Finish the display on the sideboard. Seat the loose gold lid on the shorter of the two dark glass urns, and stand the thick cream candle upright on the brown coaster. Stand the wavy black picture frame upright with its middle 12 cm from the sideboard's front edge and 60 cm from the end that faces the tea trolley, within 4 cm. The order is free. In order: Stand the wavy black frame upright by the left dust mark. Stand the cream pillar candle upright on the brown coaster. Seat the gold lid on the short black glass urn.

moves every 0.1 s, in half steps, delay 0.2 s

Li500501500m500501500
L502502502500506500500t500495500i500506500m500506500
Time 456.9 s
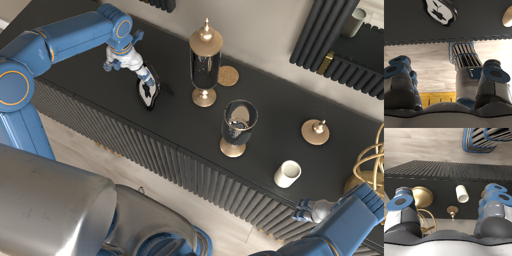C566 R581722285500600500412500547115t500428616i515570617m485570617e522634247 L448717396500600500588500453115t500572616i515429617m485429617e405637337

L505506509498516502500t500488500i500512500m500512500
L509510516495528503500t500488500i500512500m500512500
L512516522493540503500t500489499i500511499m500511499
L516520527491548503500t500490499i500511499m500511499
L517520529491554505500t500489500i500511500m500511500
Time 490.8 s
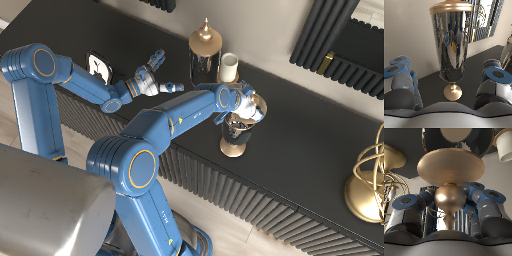C566 R536720370557575534449500586036t500471614i515530617m484530617e464641298 L475740411588500548548500412115t500572615i515429617m485430618e398670369

R492516499
R498508498
hold
hold
hold
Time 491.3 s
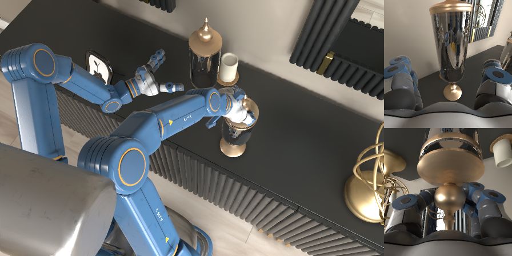C566 R533724370557575534449500586036t500471615i515529617m484529617e462643299 L475740411588500548548500412115t500572615i515429617m485430618e398670369

hold
hold
hold
L500500500
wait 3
R500506500
R500514502
R500514502
R500512500
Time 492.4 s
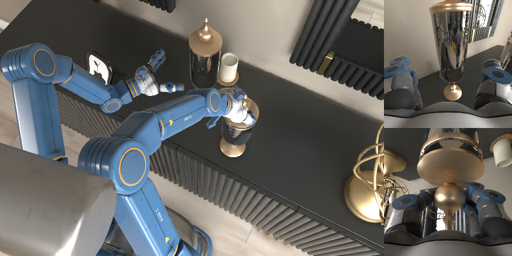C566 R534725370557575534449500586036t500471615i515529617m484529617e462643300 L475740411588500548548500412115t500572615i515429617m485430618e398670369

R498510498
R498506498 L500498498
hold
R500500500
hold
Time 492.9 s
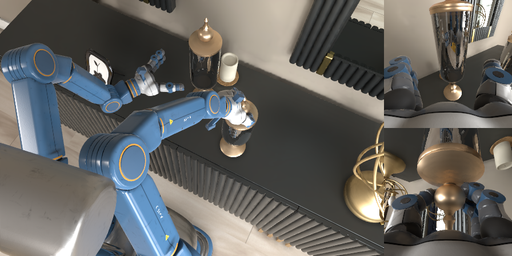C566 R533728370557575534449500586036t500471615i515529617m484529617e462644301 L475740411588500548548500412115t500572615i515429617m485430618e398670369

hold
L500500500
hold
R500500500
hold
Rm504482492
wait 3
Re511496498
Re519490495
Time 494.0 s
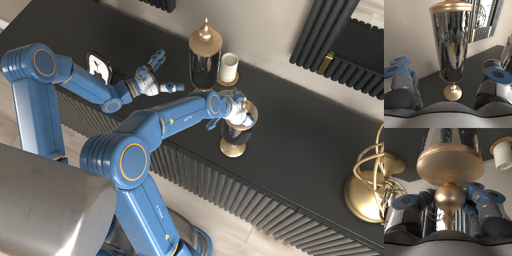C566 R533728370556575534449500586036t500471615i516529617m484529617e462644301 L475740411588500548548500412115t500572615i515429617m485430618e398670369

Re521490496
R500502498e521490496
Re523490496
Rt500514495i498487495m502487495
R500500500t500504499i499496499m501496499e513496498
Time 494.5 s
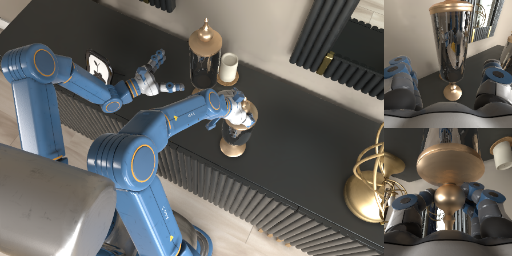C566 R533728370556575534449500586036t500471615i515529617m484529617e469641299 L475740411588500548548500412115t500572615i515429617m485430618e398670369

Rt500499500i500501500m500501500e511496498
Rt500499500
Rt500498500i500502500m500502500
Rt500498500i500502500m500502500
Rt500494500i500506500m501506500
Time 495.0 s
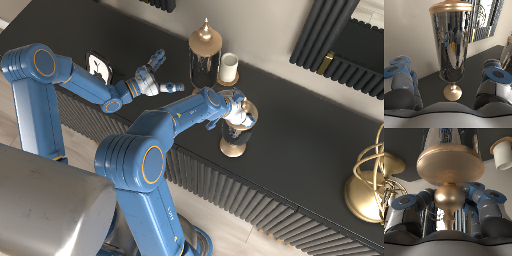C566 R533728370557575534449500586041t500468615i516531617m484531617e470640299 L475740411588500548548500412115t500572615i515429617m485430618e398670369

R500498498t500489500i499511500m501509500
R498496498i499509500
R491486494t500494500
R482474489
R471460481
R460450475
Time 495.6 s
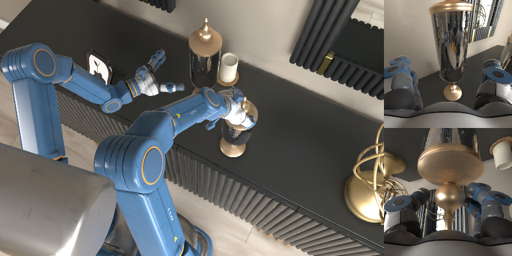C566 R532726369557575534449500586059t500458615i515540617m485540617e470639296 L475740411588500548548500412115t500572615i515429617m485430618e398670369

R447448476
R438454481
R439466489
R448478495
R462488497
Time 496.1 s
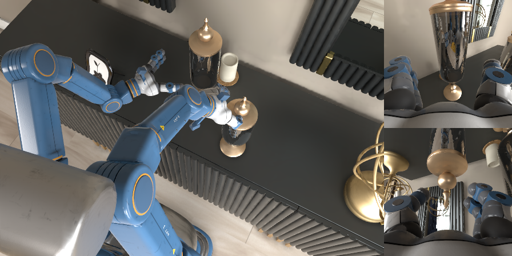C566 R518713364556575534448500586060t500458615i515541617m485541617e466633281 L475740411588500548548500412115t500572615i515429617m485430618e398670369

R476494500
R488496500
hold
hold
hold
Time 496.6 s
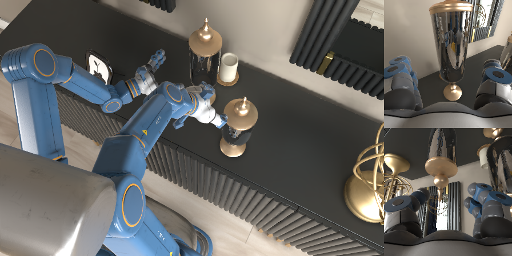C566 R511711363557575534449500586060t500458615i515541617m485541617e464633279 L475740411588500548548500412115t500572615i515429617m485430618e398670369

R500500500
hold
hold
hold
hold
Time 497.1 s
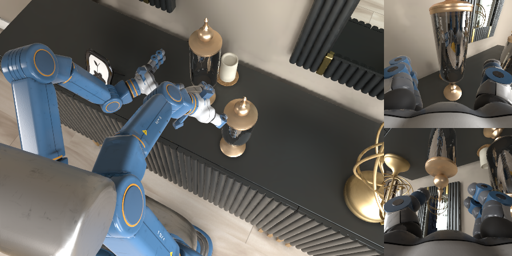C566 R511711363557575534449500586060t500458615i515541617m485541617e464633279 L475740411588500548548500412115t500572615i515429617m485430618e398670369

hold
hold
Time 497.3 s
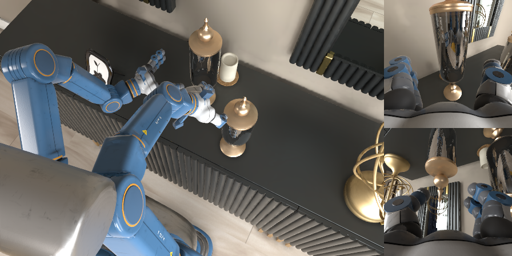C566 R511711363557575534449500586060t500458615i515541617m485541617e464633279 L475740411588500548548500412115t500572615i515429617m485430618e398670369

hold
hold
hold
hold
hold
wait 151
done
